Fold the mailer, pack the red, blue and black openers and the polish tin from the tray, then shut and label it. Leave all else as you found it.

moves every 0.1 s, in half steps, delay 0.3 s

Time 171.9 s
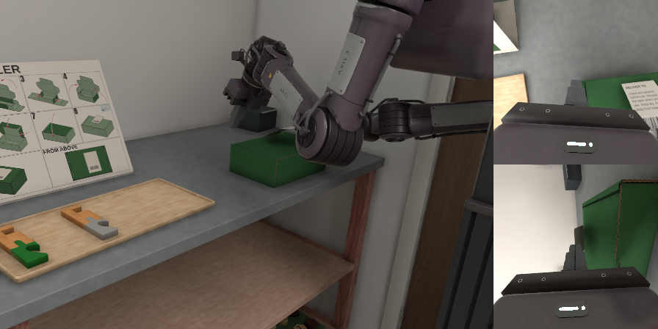C519 R540575551438524574518597484000e656542489 L496575540466589531579509560000e540551440

R504518495 L535502529496498498500
R505524494 L549504541495500496500
R508526494 L557504548494500495500
R510530493 L559502548494500492500
R510528493 L559502548494500492500
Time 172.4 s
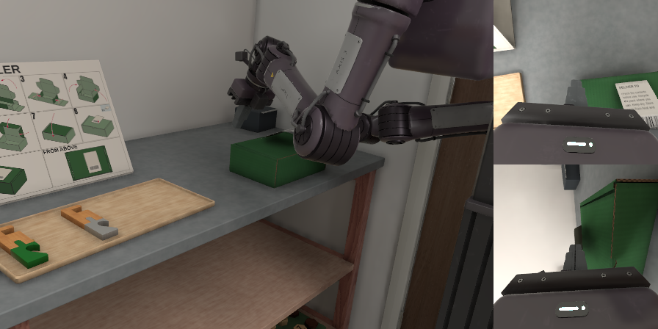C519 R540577551437524574519597484000e656542489 L500576543467590530579509561000e538551443

R508520494 L559504548495500494500
R506514495 L557506545494500495500
R503508498 L551516540495500494500
R502502499 L543528533497500495500
L531532519
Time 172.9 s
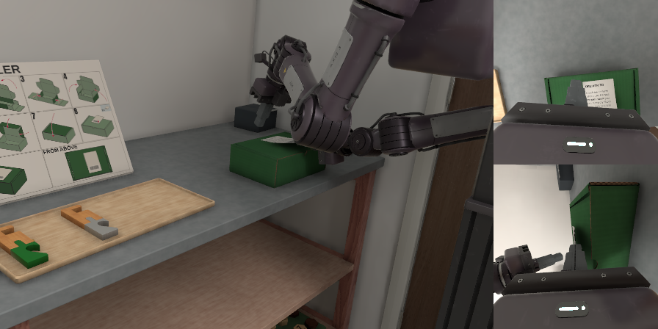C519 R542584549437524574518597484000e656542489 L516577557472593524579508560000e538549456

L516530508
L506532501
L502532499
L503520498
R502500499500500500510
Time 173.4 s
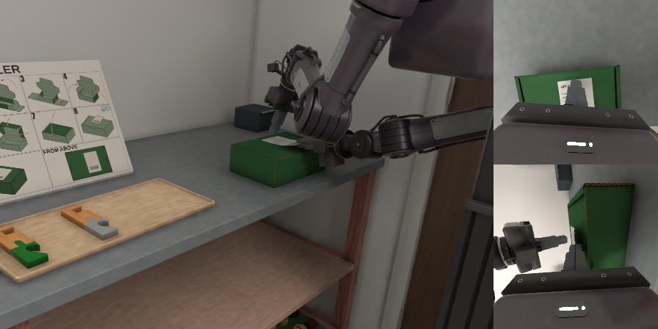C519 R542585549437524574518597484000e656542489 L525584565475595521580507560000e540547464

hold
L502512499
hold
hold
hold
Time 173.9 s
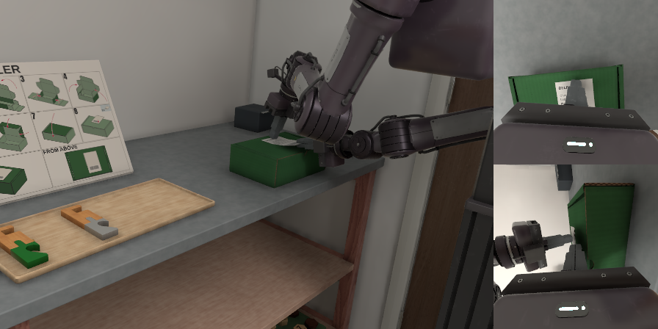C519 R542585549437524574518597484004e656542489 L525587565475594522579507560000e540547463

R503500498
R509500491
R518498484
R527494483
R532488487
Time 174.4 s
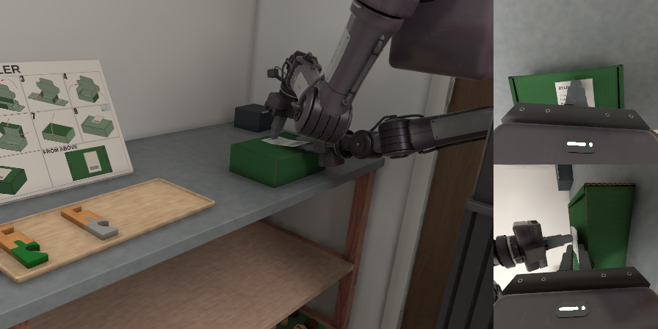C519 R542585549437524574518597484010e656542489 L525587565475594522580507560000e540547463

R539480499
R545476512
R538478515
R527482510
R513490505
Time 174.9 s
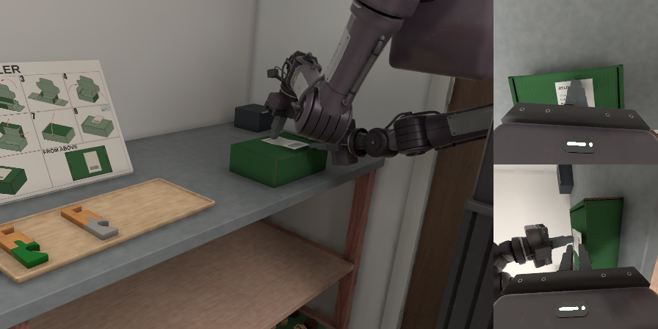C519 R551582546437524574518597484010e663538488 L525587565475594522580507560000e540547463

hold
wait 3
R501500502
R502502503
hold
hold
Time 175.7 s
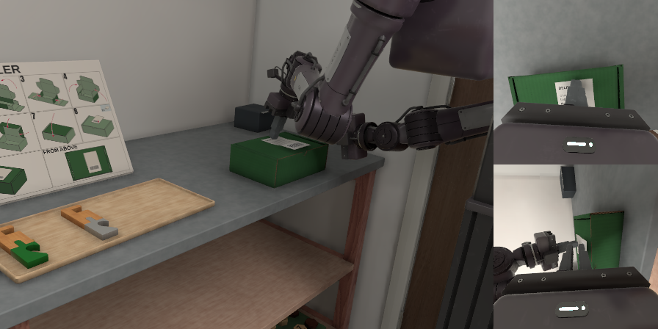C519 R556579548437524574518597484010e669535489 L525587565475594522580507560000e540547463

hold
R515492511499500498540e515496511 L509496491
R531484527497500495540e530490518 L518482484
R547476538495500494540e541480520 L533482474
R554472540494500495540e545476522 L542496462
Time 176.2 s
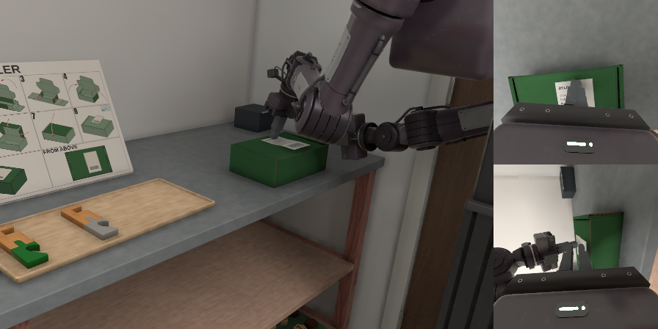C519 R557579550438525574519597484010e670535490 L526587564475595522580507560000e540547463

R551474540494500495540e542476521 L531516471
R543478536495502494537e534478520 L512524486
R530484528497502495500e523484515 L500518497
R518490519498500497500 L500508497
L506494491
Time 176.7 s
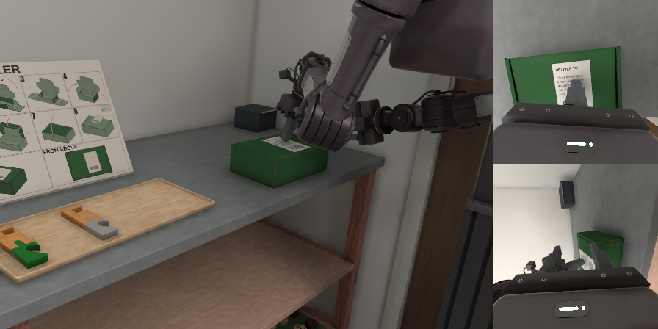C519 R570573560439532573525594478072e682529496 L533588558475594522580507560000e540549457

R503498500 L516482484
L530480473
L539494462
L528516470
L511528487
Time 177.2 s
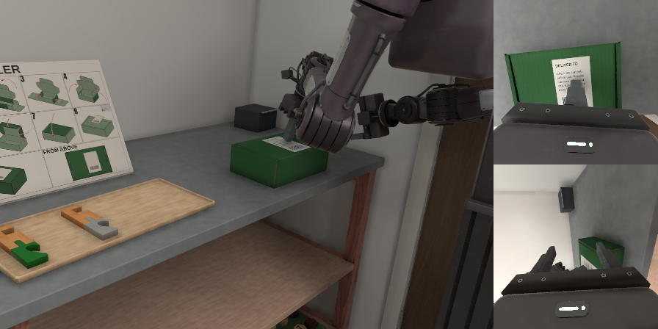C519 R572571563440534572526594477080e684527497 L536585556475594522580507560000e540549456

L503522498
L500508500
L495488494
L488464487501500502540
L471446469504500502540
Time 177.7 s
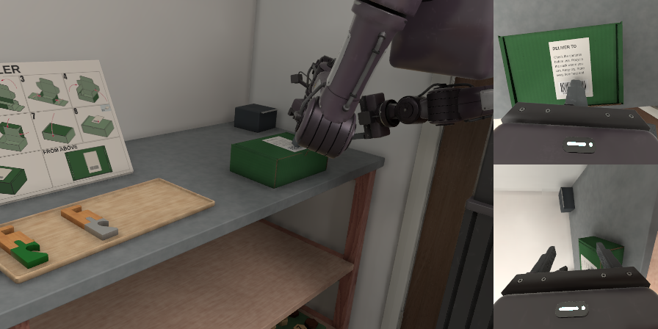C519 R572571563440534572526594477080e684527497 L541588551475594522580507560000e540550451

L454446449503500505540
L437458432505500506540
L424468422507500507540
L419472415507498507540
L419474415507498510540
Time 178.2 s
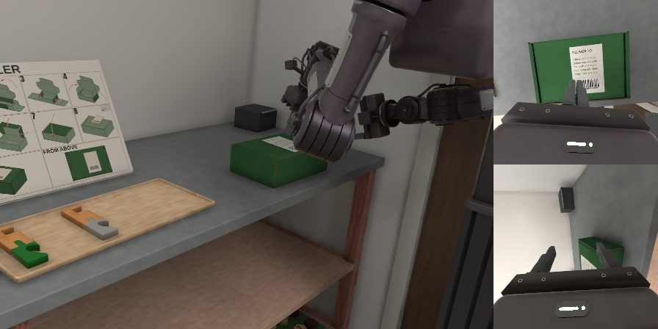C519 R572571563440534572526594477080e684527497 L533577543473593524580508560009e538550445

L425478423506500508535
L436480435505500506500
L457486454503500505500
L473490473501500504500
L488496487500498503500
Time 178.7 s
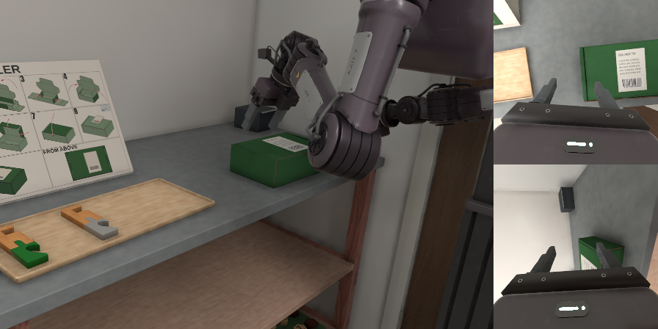C519 R572571563440534572526594477080e684527497 L511571521467590530579509561080e542550422

hold
hold
hold
L502498499
hold
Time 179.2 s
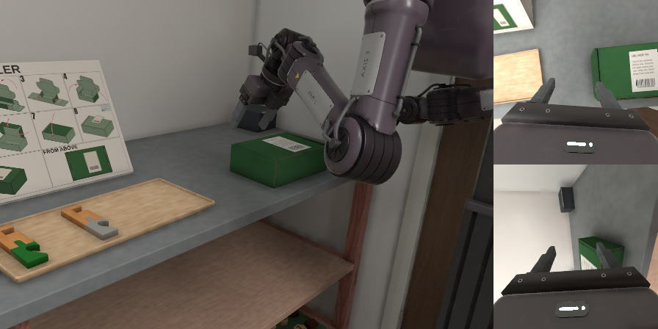C519 R572571563440534572526594477080e684527497 L506569516465588531578510561080e548550417

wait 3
R503498498
hold
hold
R502500499
hold
hold
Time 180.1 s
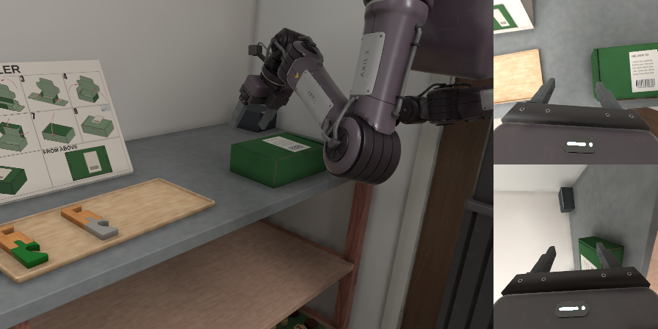C519 R572571563440534572526594477080e684527497 L506569516465588531578510561080e548550417

hold
hold
hold
hold
hold
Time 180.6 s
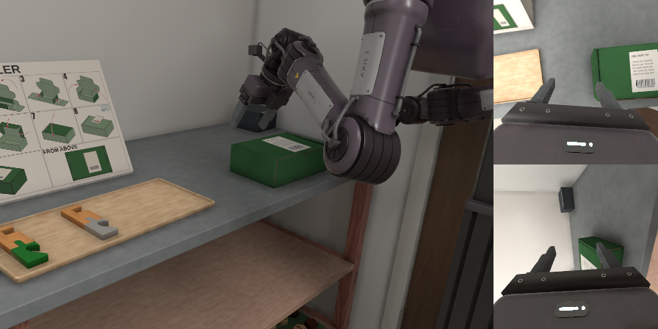C519 R572571563440534572526594477080e684527497 L506569516465588531578510561080e548550417

hold
hold
hold
hold
hold
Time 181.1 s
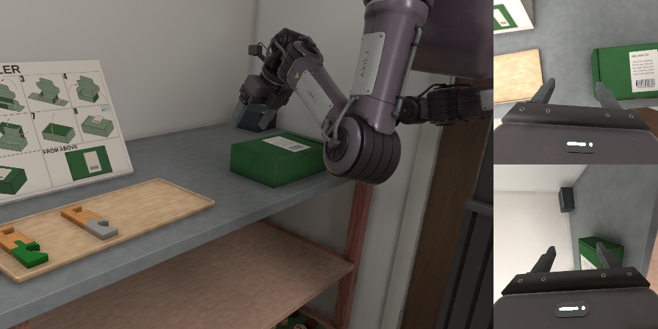C519 R572571563440534572526594477080e684527497 L506569516465588531578510561080e548550417

done
